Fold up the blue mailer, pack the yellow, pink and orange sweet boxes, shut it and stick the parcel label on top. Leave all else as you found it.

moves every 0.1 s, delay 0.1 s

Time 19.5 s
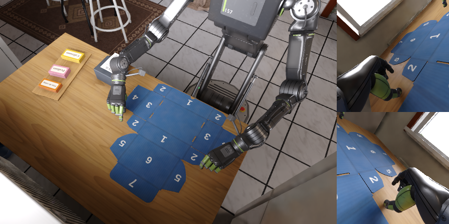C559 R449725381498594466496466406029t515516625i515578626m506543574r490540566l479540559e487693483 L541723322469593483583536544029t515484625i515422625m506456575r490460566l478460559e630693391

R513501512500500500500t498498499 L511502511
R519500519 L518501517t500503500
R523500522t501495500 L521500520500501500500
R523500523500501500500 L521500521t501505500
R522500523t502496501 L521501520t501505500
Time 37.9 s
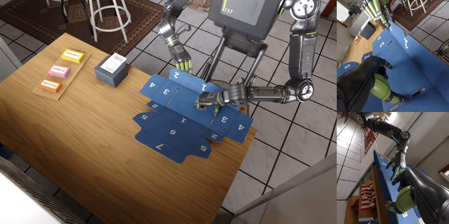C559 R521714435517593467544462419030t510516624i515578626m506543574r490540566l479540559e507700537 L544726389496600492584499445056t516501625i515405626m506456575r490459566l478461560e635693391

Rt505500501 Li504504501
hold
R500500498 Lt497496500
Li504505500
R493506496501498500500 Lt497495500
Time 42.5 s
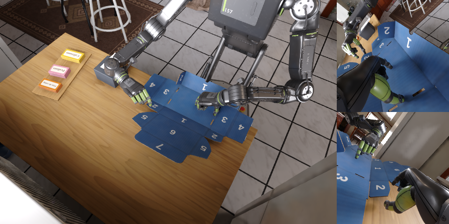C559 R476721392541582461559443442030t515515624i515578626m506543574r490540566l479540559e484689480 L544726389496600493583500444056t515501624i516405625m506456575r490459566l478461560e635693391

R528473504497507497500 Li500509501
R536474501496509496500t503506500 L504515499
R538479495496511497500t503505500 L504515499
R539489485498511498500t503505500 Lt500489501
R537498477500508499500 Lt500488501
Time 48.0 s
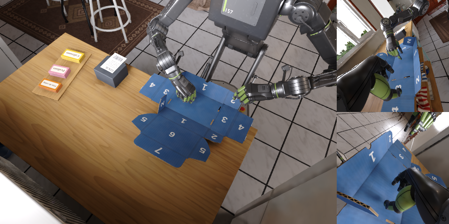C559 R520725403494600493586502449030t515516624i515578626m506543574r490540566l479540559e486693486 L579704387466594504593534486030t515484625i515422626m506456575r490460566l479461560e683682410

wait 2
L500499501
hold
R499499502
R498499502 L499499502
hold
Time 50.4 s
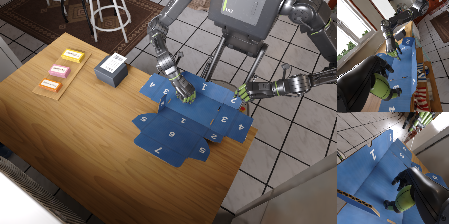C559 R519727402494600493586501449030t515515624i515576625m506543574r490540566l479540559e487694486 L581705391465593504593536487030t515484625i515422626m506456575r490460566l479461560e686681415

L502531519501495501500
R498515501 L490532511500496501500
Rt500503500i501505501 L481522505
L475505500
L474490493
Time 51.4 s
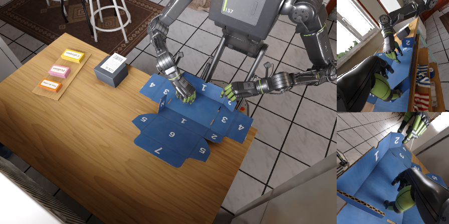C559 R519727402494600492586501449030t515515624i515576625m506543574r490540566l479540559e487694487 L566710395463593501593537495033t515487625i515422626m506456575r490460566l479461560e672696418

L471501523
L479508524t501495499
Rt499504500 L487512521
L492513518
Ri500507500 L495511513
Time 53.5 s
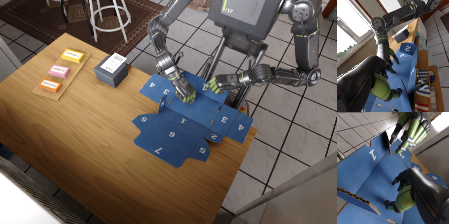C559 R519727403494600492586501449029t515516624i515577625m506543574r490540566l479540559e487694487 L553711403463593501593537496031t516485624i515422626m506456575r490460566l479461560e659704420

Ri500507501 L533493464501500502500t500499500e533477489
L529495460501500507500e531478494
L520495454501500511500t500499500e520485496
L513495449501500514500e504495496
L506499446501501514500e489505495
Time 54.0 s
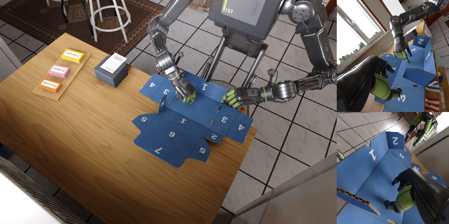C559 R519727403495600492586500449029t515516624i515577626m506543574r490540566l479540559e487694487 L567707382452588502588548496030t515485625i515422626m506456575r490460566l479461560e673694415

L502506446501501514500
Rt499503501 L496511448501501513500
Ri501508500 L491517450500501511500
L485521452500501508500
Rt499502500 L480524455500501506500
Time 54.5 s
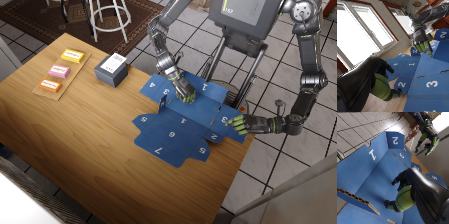C559 R519727403494600492586501448029t515516625i515577626m506543574r490540566l479540559e487694487 L566712354433574505574567495030t515484625i515422626m506456575r490460566l479461560e659699409

Ri500508501 L477522466500501504500
L475517481500501502500
L477507496
Ri499509500 L482494509500499499500
Rt498502499 L486483518500499498500
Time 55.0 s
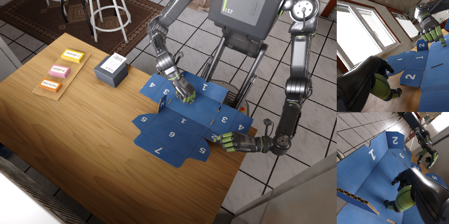C559 R519727403494600492586501449029t516516625i516577626m506543574r490540566l479540559e487694487 L554719343429570506570571494030t515484625i515422626m506456575r490460566l479461560e640699400

R500515501 L488475524500500497500
R500514501 L483474530500500497500
Rt498503500 L474480534501500496500t508491500
Rt498504500i500510501 L465490533501501495500t511490500
R499514501i500511501 L459501528501501494500t514493501e486501496
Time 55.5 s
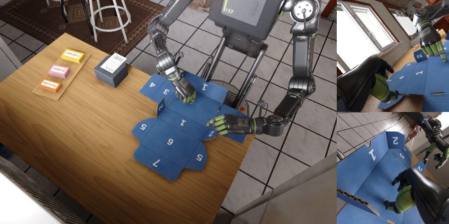C559 R519727403494600492586501449030t515515624i515577625m506543574r490540566l479540559e487694487 L545706356433575504574567494028t506482623i515422626m506456575r490460566l479461560e645700403

L460511520501500495500t512501501e480502497
L466513510501499496500
R500515501 L474518505500500497500t502500500
L480519502500500498500t500501501
L487514500t498502501
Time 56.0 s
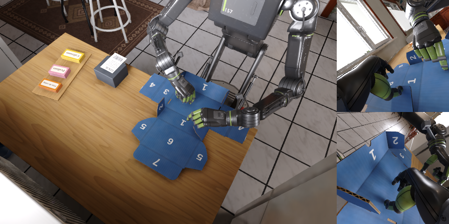C559 R519727403495600492586500449029t515517624i515578625m506543574r490540566l479540559e487694487 L528713365440580505580560493027t521481624i515422626m506456575r490460566l479461560e635701401

Rt498502501 L494507499t497502500
Lt497502500
Rt498501501 Lt497502500
Ri500508500 Lt497501500
Rt498500500 L500501498t497501500
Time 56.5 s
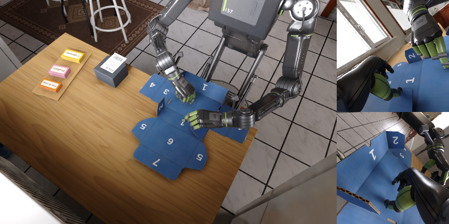C559 R519727403494600492586501448029t515517625i515578625m506543574r490540566l479540559e487694487 L525715365440580505580560494029t517484625i515422626m506456575r490460566l479461560e632701402

L502499498
Rt498500500 L511490498
Rt498500500i500508501 L523480497t499501500
L534479490499500500500
L542484484
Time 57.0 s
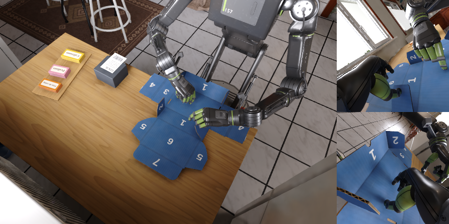C559 R519727403494600492586501448029t515517624i515578625m506543574r490540566l479540559e487694487 L532710364440580504580560494030t514484625i515422626m506456575r490460566l479461560e637700401

Rt498500500 L545491487500501502500t501500500
L546495495501502503500
Rt498500500 L547494506501502504500
L546491515501502505500
L546494520501503506500
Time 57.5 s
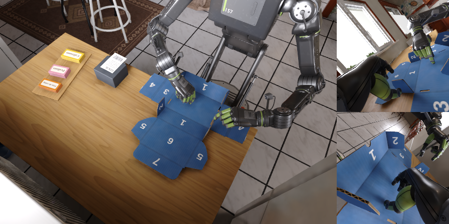C559 R519727403495600492586501449029t515516624i515577626m506543574r490540566l479540559e487694487 L557704362437577505577564492030t515484625i515422626m506456575r490460566l479461560e655698404

L547500521501503505500
L547506522501502504500
L546508521501502504500
L546510521501502505500
L545513519502502505500
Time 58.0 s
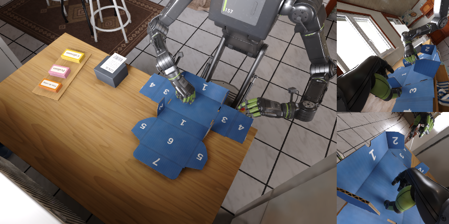C559 R519727403495600492586500448029t515516624i515577626m506543574r490540566l479540559e487694487 L583705374430571509570571490030t515484625i515422626m506456575r490460566l479461560e673696422

L539523511502501506500
Ri500510500 L532534500502501507500
L519541491502501508500
L505541486502501508500e480513490
L489530489501500505500e481511488
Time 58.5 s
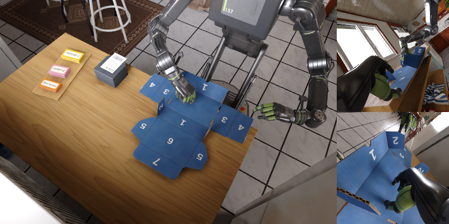C559 R519727403494600492586501448029t515516624i515578625m506543574r490540566l479540559e487694487 L599722376420559512558581491030t515484625i515422626m506456575r490460566l479461560e672700433

L478514495
L478493500500501498500
Rt498500501 L482477501500502497500
L486465502500502496500
L487460503500503495500
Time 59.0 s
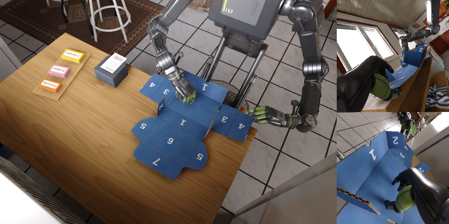C559 R519727403494600492586501448029t515516624i515578625m506543574r490540566l479540559e487694487 L591719376421560513559580489030t515485625i515422626m506456575r490460566l479461560e669701431

L483459504499503495500
L476462504499502495500e507490484
L471465506499503495500
L468469507499503495500t499498499
L464474508499503495500t499497499
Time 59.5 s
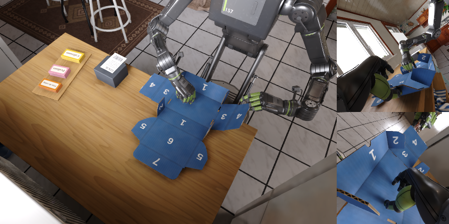C559 R519727403494600493586502448029t515516625i515578625m506543574r490540566l479540559e487694487 L580699379428568516566574484032t515486625i515422626m506456575r490460566l479461560e674696423

Rt499499500 L461478510499504495500
Ri501509501 L459484511499504495500
L458490512498504495500
L457496513498504494500t500498500
Ri500510501 L457500513498504493500
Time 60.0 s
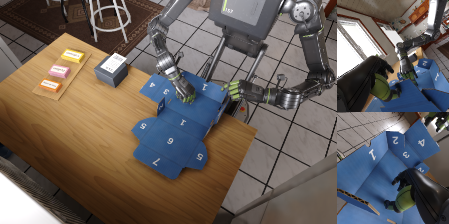C559 R519727403494600492586501448029t515516625i515577625m506543574r490540566l479540559e487694487 L559690386437575519572566477030t515484624i515422626m506456575r490460566l479461560e665695408

Rt498499500 L462506511498504493500
L469509507497503493500
R500515501 L482506503498502495500t500499501
L494502500
Rt498499500
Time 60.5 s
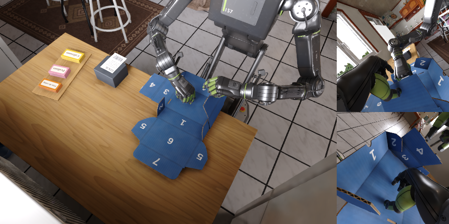C559 R519727403495600492586500449029t515516624i515577626m506543574r490540566l479540559e487694487 L544693390447583519577556471029t515483624i515422626m506456575r490460566l479461560e651695398

hold
L501499498t500494500i500505500
Ri500511500 L509493492499502499500
L519485484497503498500i500505500
L527480478493501494500t500496499i500504499
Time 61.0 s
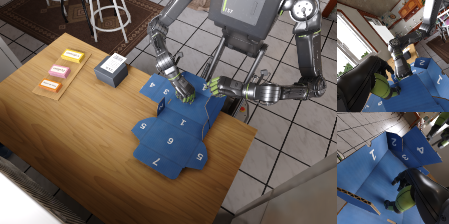C559 R519727403495600492586500449030t515516624i515577626m506543574r490540566l479540559e487694487 L547691388448584519577555469022t515479625i515426626m506456575r490460566l479461560e651694397

L530480477489499491500t501493498i501507499m500500498r500500498l500500499
L523484475486498490500t501492498i501507499m500500497r500500497l500500498
L511491475486498490500m500500497l500500498
L493500473486498490500t500495499i500505499m500500497r500500498l500500498
L478508472485498490500t499506502i499496501m500500502r500500502l500500502
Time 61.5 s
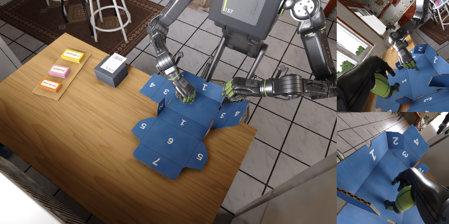C559 R519727403495600492586501448030t515515624i515577625m506543574r490540566l479540559e487694487 L559683375462593498586534461009t516470623i516435624m507456571r490460563l479461558e658682388

L470512472485498490500t499507502m500500502l500500502
L469512473486498490500
Rt498500500i500511500 L473510477488498492500m500500502
Ri499511500 L479508482490498494500
Rt497500501i499511500 L489505490494499497500
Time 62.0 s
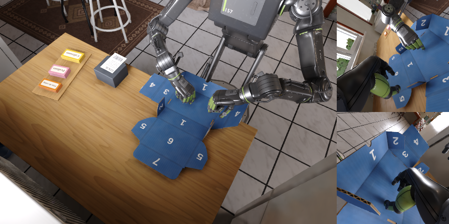C559 R519727403495600492586501449030t515516624i515578625m506543574r490540566l479540559e487694487 L545689360479594474591509459018t515476625i515430625m507456574r490460566l478461559e641677379

L497502496498500499500
hold
Rt499501500i500504500
Rt500508499i501493500m500500499r500500499 L499500500
Rt501514498i502486499m500500497r500500497l500500497
Rt501517497i502483498l501500497 L499506499
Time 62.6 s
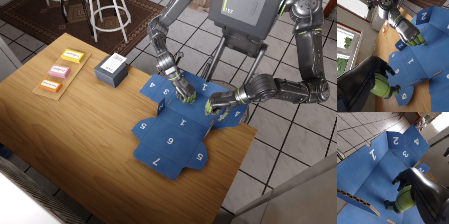C559 R519727402494600492586501449031t515515624i515580625m506543574r490540566l479540559e487694487 L544690358481594471591505459018t515476625i515430625m507456574r490460566l478461559e638677378

Ri502484498m500500497r500500497 L499517497
Rt501511499i501487499m500500497r500500497l501501498 L498525496
Rt501500501i501493500m500500497r500500497l500500498 L498527496
R495515504t501495501i501496500m500500497r500500497l500500498 L498527497
Rt500493501i500498500m500500497l500500498 L498527497
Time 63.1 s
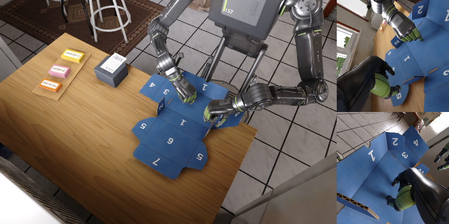C559 R520727402496600491586499449015t515528622i515574625m506544568r490540561l479540555e487694487 L544701357481594471591505459018t515476625i515430625m507456574r490460566l478461559e639680380

Rt500492502i500499501m500501498r499501499l500501499 L497526497
Rt500491502i500500501m500501500r499502500l500500501 L497525497
R495516504t500490502i500501501m500500502r500501501 L498519498499500499500
Rm500499503r500500502l500499502 L499509499
Ri500502501m500499503r500500503l501499502 L499501500500500500500
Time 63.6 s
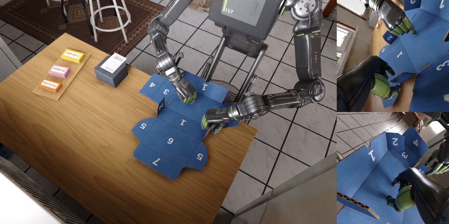C559 R520727402496600491586499449016t515528622i515574625m506544568r490541560l478540554e487694487 L543713355482594470591504458018t515476625i515430625m507456574r490460566l478461559e639684384

Rt500489502m500500503l501500502
Rr500500502l500500502
Rm500500502
Rr500500501
Rr500500501l501500501 L498499501
Ri500503500m500500501
hold
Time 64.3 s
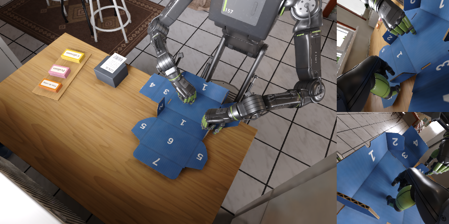C559 R520727402496600491586499449015t515528622i515574625m506543572r490541564l478539558e487694487 L543713355482594470591505459018t515476625i515430625m507456574r490460566l478461559e639684384

hold
Ri500502501
Lt500493500i500505500
Rr500500501
Lt500494500i500505500
Lt500495500i500505500
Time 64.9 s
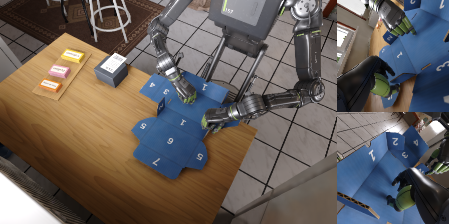C559 R520727402496600491586499449015t515529622i515575624m506543573r490541565l479539558e487694487 L543713356482594470591505459011t515471625i515434626m507456575r490460566l478461559e639684384

Lt500495500i500505500
Lt500495500i500506500
Lt500495500i501506500
Lt500495500i501506500
Lt500494500i501506500
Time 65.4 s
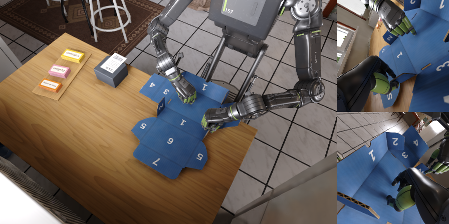C559 R520727402496600491586499449015t515529622i515575624m506543573r490541565l479540558e487694487 L543713356482594470591505459000t515464625i516442626m507456575r490460566l478461559e639684384

Lt500494500i501506500
Lt501489496i502511496m500500499
Lt503476489i504524488m500500497r500500497l501500498
Lt505464479i507533479
Lt505463478i506533478m500500497r500500497l501499497
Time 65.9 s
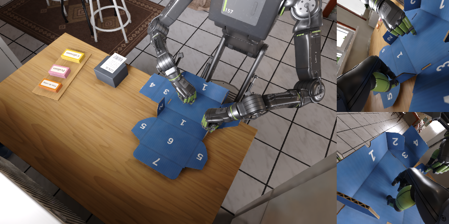C559 R520727402496600491586499449015t515529622i515575624m506543573r490541565l479540558e487694487 L543712356482594470591505459000t515461625i517448626m507456573r490460565l479461559e639684384

Lt505463479i507535478m500500497r500500497
Lm500500497l500500498
L499498501m500500497r499500497l500500498
L501494509500501499500m500500497l500500498
L505491517500502499500m500500497r500499497l500499498
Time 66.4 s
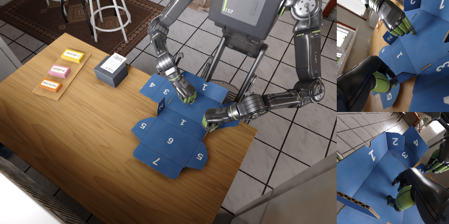C559 R520727402496600491586499449015t515529622i515575624m506543573r490541565l479540558e487694487 L543713356481594471591505459000t515459624i517447625m507456568r490460560l479460555e639684384

L509492522
L512495524500501500500t506464480m500500497r500499498l500499498
L513499524
L513503524
L512509523i508536478m500499499r500499499l500499499
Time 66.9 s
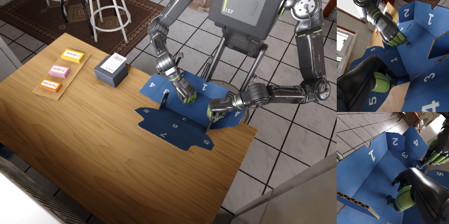C559 R520727402496600491586499449015t515529622i515575624m506543573r490541565l479540558e487694487 L548710367481593470590505457000t514458624i516447626m507456564r490459557l478459552e647685386

L511513522
L509516519
L507517514
L504512508
Lt509465481r499499500
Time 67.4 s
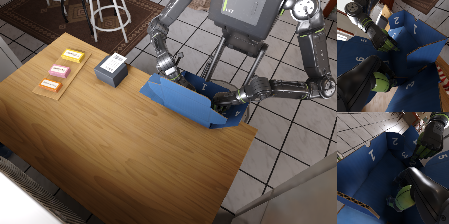C559 R520727402496600491586499449015t515529622i515575624m506543573r490541565l479540558e487694487 L554715376480593470590505457000t513457624i516447626m507455563r490458556l478458551e654687391

hold
L499503501
hold
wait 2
L499504501
hold
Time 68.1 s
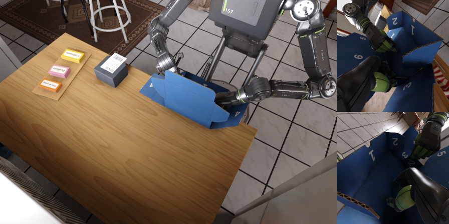C559 R520727402496600491586499449015t515529622i515575624m506543573r490541565l479540558e487694487 L554716377480593470590505457000t513457624i516447626m507455563r490457556l478458551e655687392

hold
R496513504t500492502i500499501 Lt510465481
R496500503t501501501i501491500r500500499
R497483502t502514497i503479496m500500498r500500497l500500498
R499463500t503529490i505466489m500500497
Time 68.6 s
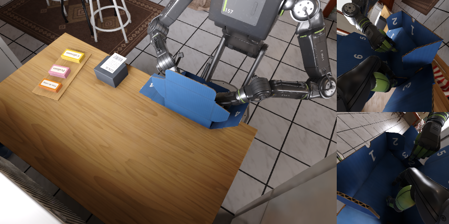C559 R520727402495600493586500449018t515526623i514575625m506543573r490541565l479540558e487694487 L554717377480593470590505457000t513457624i516447626m507455563r490457556l478458551e655688392

R501451503t503526490i504474490m500500497r500500497l500500498
R498456514t499483505i498516505m500500502r500500502l500500502
R497475515500501500500m500500502r500500502l500500502
R498492508i497515504m500500504 L500502500
R500499502501500500500i498505501r500500502l500500502
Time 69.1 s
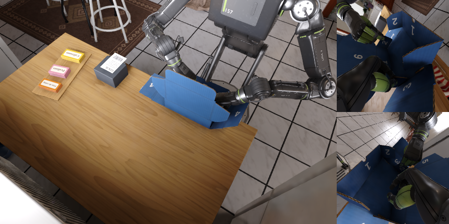C559 R519708406494600493585501448012t516528624i516567625m506543572r490541564l479539558e481688485 L554716377481594470590505456000t514457624i516447626m507455563r490457556l478458551e655687392

L500503500
hold
R500497503
R499491509498500499500
R497484519497501499500
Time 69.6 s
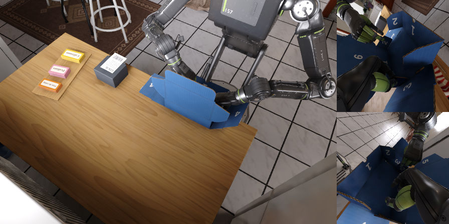C559 R519707406494600494585502448017t515524624i515569626m506543574r490541566l478539560e481688485 L554716377481594470590505456000t514457624i516447626m507455563r490457556l478458551e655687392

R493480532 L500502500t510465481
R491479540500502501500
R491481537501502501500
R493486528 L501503501
R497493515
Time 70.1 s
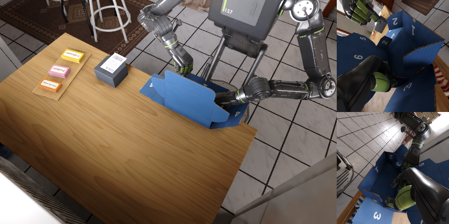C559 R515698422494599491584500446017t515524624i515569626m506543574r490541566l478539560e475685498 L554716377481594470590505456000t514457624i516447626m507455563r490457556l478458551e655687392

hold
L501502500
R500499500
R500502500
R500510500
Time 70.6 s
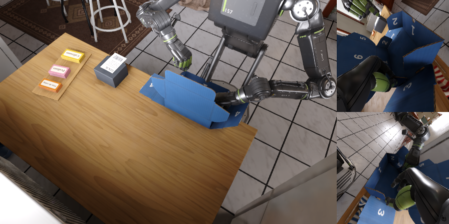C559 R514696426494599492584501446017t515524624i515569626m506543574r490541566l478539560e474683501 L554716377481594470590505456000t514457624i516447626m507455563r490457556l478458551e655687392

R500518500500501500500
R500521500 Lt511465480
R500521500
R500520500500500501500
R500517500
